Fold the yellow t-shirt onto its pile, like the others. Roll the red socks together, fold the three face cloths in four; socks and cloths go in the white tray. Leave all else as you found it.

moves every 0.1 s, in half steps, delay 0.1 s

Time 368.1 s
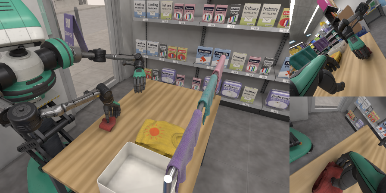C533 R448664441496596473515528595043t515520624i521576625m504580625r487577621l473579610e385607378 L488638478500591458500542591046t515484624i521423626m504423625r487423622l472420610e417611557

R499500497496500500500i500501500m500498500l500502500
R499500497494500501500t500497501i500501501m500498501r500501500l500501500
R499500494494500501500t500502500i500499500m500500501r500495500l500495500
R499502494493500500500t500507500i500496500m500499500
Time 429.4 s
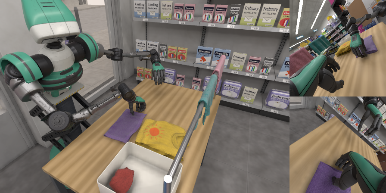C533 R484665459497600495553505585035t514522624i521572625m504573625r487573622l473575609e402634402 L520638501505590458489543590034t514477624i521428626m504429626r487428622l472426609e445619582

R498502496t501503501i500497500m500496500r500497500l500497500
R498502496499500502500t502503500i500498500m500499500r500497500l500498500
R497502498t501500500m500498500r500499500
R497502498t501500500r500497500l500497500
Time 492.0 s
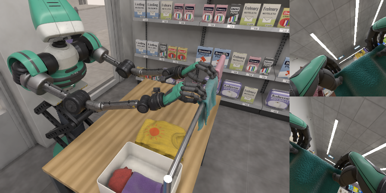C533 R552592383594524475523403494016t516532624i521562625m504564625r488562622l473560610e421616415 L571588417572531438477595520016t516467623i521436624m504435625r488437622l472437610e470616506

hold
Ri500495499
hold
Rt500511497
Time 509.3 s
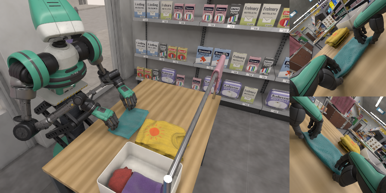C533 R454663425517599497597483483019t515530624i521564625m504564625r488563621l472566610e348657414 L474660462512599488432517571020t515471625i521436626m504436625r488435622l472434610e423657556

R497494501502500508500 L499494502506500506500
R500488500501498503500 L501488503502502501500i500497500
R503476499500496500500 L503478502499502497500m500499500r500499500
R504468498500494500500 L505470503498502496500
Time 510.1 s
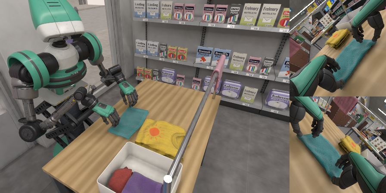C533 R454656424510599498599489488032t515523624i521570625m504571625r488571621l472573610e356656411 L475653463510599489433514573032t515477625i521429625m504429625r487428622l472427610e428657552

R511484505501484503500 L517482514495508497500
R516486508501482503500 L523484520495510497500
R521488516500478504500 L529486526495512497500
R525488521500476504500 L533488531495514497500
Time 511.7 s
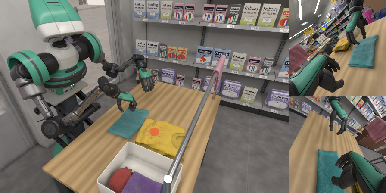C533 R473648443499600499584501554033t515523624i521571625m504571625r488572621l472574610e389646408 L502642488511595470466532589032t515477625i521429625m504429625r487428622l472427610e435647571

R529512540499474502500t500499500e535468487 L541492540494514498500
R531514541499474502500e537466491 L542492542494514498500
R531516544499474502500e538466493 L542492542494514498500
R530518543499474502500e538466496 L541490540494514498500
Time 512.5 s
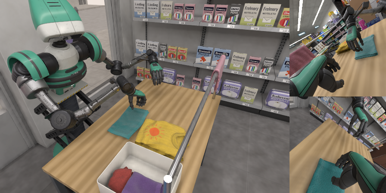C533 R485654459497600496559505581035t514522624i521572625m504572625r488573621l472574610e405634406 L518639503507591460484540590032t515477625i521429625m504429625r487428622l472427610e444642571

R515510521498488499500 L520496520498506499500
R509506515498492499500 L515496514498504499500
R506504509500494500500 L507498507
R502502504
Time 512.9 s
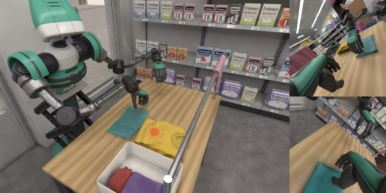C533 R488657464497600495551506586035t514522624i521572625m504572625r488573621l472575610e408632410 L523638508506591458489542590032t515477625i521429625m504429625r487428622l472427610e448639571

L500498500
hold
hold
R500502500
R500506500500498500500
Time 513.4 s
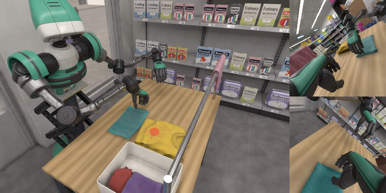C533 R489657465497600495550505587035t514522624i521572625m504572625r488573621l472575610e409632410 L523638508506591458489542590032t515477625i521429625m504429625r487428622l472427610e448639571

R499512502500496500500
R501516503500494500500
R500520504500494500500
R500522504500494500500
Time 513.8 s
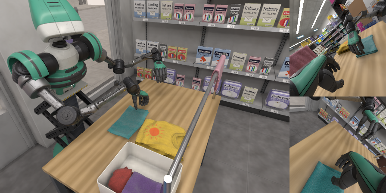C533 R489659465497600495548505588035t514522624i521572625m504572625r488573621l472575610e409633411 L523638508506591458489542590032t515477625i521429625m504429625r487428622l472427610e448639571

R501522503500494500500
R501520503500494500500
R499514502500494500500
R499508502
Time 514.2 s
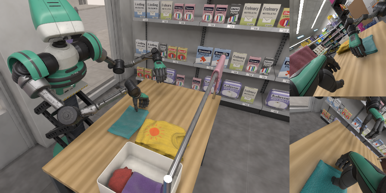C533 R489664466497600495544505590035t514522624i521572625m504572625r488573621l472575610e409633412 L523638508506591458489542590032t515477625i521429625m504429625r487428622l472427610e448639571

R500504500t501500500
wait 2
R498502499t501502500i500498500m500499500r500498500l500499500
Rt501505499r500494500l500494500
R498502496t500502500m500498500r500498500l500499500
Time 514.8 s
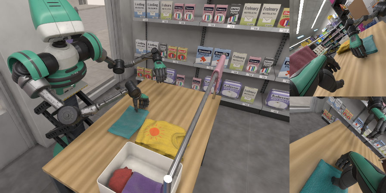C533 R489665466498600495542506590035t515522624i521572625m504572625r488573621l472574610e409633412 L523638508506591458489542590032t515477625i521429625m504429625r487428622l472427610e448639571

R498500496500500500500t500502500m500499500r500495500l500495500
R498500496497500501500t501506499i500497499
R498502496t500503500i500495500m500496500
R498502496t500503500
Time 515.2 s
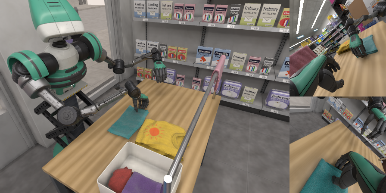C533 R489665465497600494542506590030t515525624i521570625m504570625r488567622l472569610e408633412 L523638508506591458489542590032t515477625i521429625m504429625r487428622l472427610e448639571

R498502496m500495500r500498500l500498500
R498500496499500502500t500503500i500497500m500496500
R498500496i500498500m500499500r500495500l500495500
R498502496497500501500t501507499i500496499m500499499
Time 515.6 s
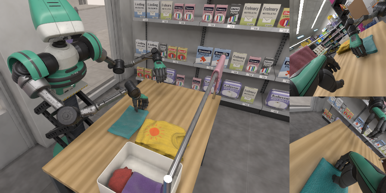C533 R488665464497600493542507590022t515528624i521566625m504565625r488565621l473567610e408633411 L523638508506591458489542590032t515477625i521429625m504429625r487428622l472427610e448639571

R499502494497500501500t501511497i500494498m500497499r500496500l500495500
R499500494497500501500
R498500496i500496499r500498500
R498500499499500502500
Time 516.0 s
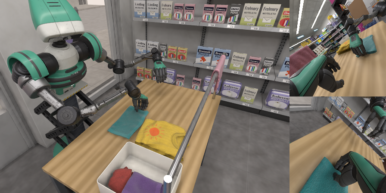C533 R488665463496600492542509590010t515536622i521560624m504563624r488560622l473562610e409633411 L523638508506591458489542590032t515477625i521429625m504429625r487428622l472427610e448639571

Ri500498500m500499500l500499500
R500500500t501502500r500499500
Rm500499500
Rt501502500i500499500m500499500r500498500l500499500
Rt501503500i500498500m500498500
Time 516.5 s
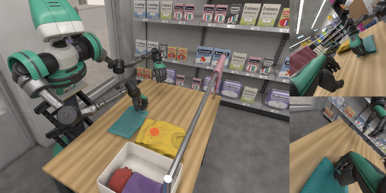C533 R488665463496600491542510590006t515539622i521558624m504561624r488558622l473560610e409633411 L523638508506591458489542590032t515477625i521429625m504429625r487428622l472427610e448639571

Rl500498500
Ri500498500m500498500r500499500
Rt501504499i500497500m500498500r500498500l500498500
Rm500498500
Rt501505499m500498500r500498500l500498500
Ri500497499m500498500r500498500
hold
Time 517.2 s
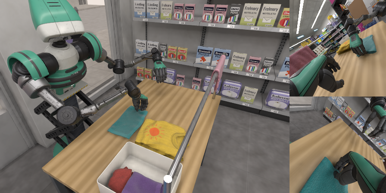C533 R488665463496600491542510590003t515540622i521556625m504559625r488555622l473557610e409633411 L523638508506591458489542590032t515477625i521429625m504429625r487428622l472427610e448639571

Rt501506498i500496499m500498499r500498500l500498500
Rm500498499
hold
R498498499m500498500
R498492499501500498500
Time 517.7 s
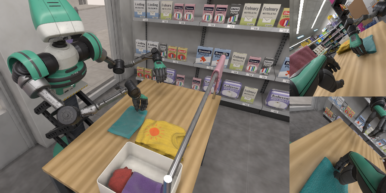C533 R488665463496599491542510590001t516540623i521556625m504557624r488553622l473555610e409633411 L523638508506591458489542590032t515477625i521429625m504429625r487428622l472427610e448639571

R498486496
R498480496504500498500i499496499r500499500
R497474493507500497500
R495472492507500497500
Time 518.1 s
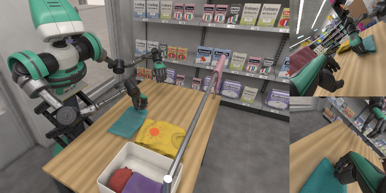C533 R487662463497600492542509590000t515540622i521556625m504556624r488553622l473555610e408633410 L523638508506591458489542590032t515477625i521429625m504429625r487428622l472427610e448639571

R495474492506500499500t501506498i500496498l500499500
R495476492506500499500
R495476490507500497500m500499500
R491474487508500495500
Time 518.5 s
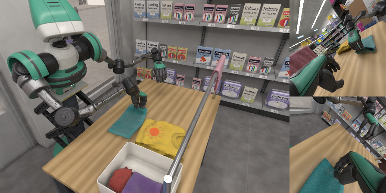C533 R487657461498600496542504590000t515541622i521556625m504556624r488552622l473554610e407632408 L523638508506591458489542590032t515477625i521429625m504429625r487428622l472427610e448639571

R489474484510500495500i500495499
R490472479510502495500e482498472
R487474475512502496500e479498470
R486474474513502494500m500498499
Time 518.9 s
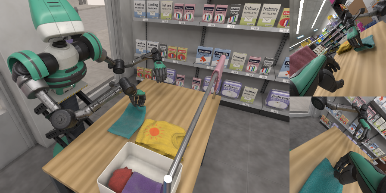C533 R485652458502600503543497590000t515541622i521555625m504556625r488552622l473554610e404633405 L523638508506591458489542590032t515477625i521429625m504429625r487428622l472427610e448639571

R486478474513500494500
R487480472513500494500t501506498r500499500
R485482469513502494500
R482484465514502493500
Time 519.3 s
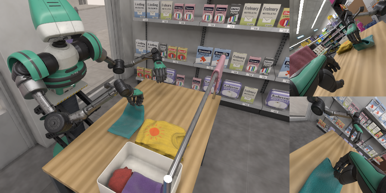C533 R483647453506599512543487589000t515541622i521555625m504555624r488552622l473554610e399634400 L523638508506591458489542590032t515477625i521429625m504429625r487428622l472427610e448639571

R480486461517502492500
R479486458517500492500
R480488461516500494500
R484490466513502494500
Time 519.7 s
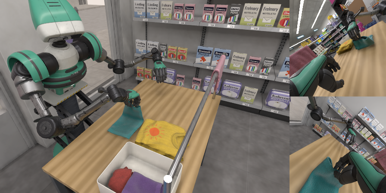C533 R479644446512597523543474586000t515541622i521555625m504555624r488551622l473554610e392637396 L523638508506591458489542590032t515477625i521429625m504429625r487428622l472427610e448639571

R487494475510502495500
R491496485
R495498492
hold
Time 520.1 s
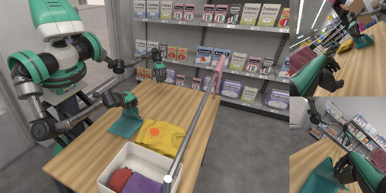C533 R476643441516594530543466584000t515541622i521555625m504555624r488551622l473554610e386639394 L523638508506591458489542590032t515477625i521429625m504429625r487428622l472427610e448639571

hold
hold
hold
hold
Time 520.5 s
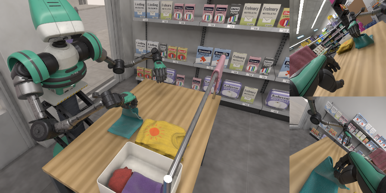C533 R476643440515594530543466584000t515541622i521555625m504555624r488551622l473554610e386639394 L523638508506591458489542590032t515477625i521429625m504429625r487428622l472427610e448639571

hold
R498500496503500499500
R495502490505500496500
R490504482508500495500
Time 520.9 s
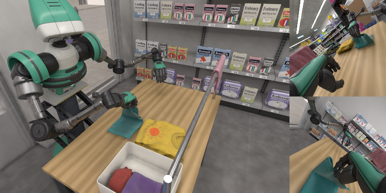C533 R476643440515594530543466584000t515541622i521555625m504555624r488551622l473554610e386639394 L523638508506591458489542590032t515477625i521429625m504429625r487428622l472427610e448639571

R486504477510500495500
R483508470513502494500
R482510465514502493500
R481510464514500493500
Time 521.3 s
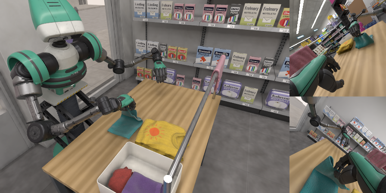C533 R474644436519591537542459581000t515541622i521555625m504555624r488551622l473554610e381641394 L523638508506591458489542590032t515477625i521429625m504429625r487428622l472427610e448639571

R482510465513500494500
R484512466510500495500
R485514469508502495500
R483516470508502495500
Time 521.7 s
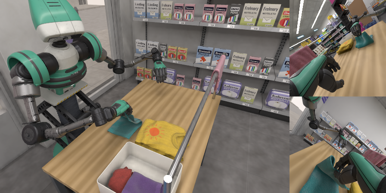C533 R471646429524586545540449576000t515541622i521555625m504555624r488551622l473554610e375644394 L523638508506591458489542590032t515477625i521429625m504429625r487428622l472427610e448639571

R484520473507500497500
R485524471506500499500
R486528470504500498500
R485532471504502498500
